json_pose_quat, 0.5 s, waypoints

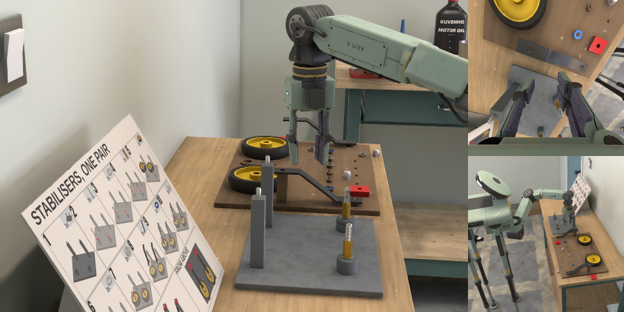R 666 35 129, -1 0 -100, -97 -24 1, 42. Base. Camera 785 1391 551, 2 -95 -30, -100 -2 0
{"arm": {"position": [0.666, 0.035, 0.129], "rotation": [0.005, 0.787, -0.616, -0.004], "gripper": 0.042}, "base": [0.000, 0.000, 0.000]}

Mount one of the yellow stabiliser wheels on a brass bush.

{"arm": {"position": [0.752, -0.095, 0.082], "rotation": [0.003, 0.787, -0.616, -0.001]}}
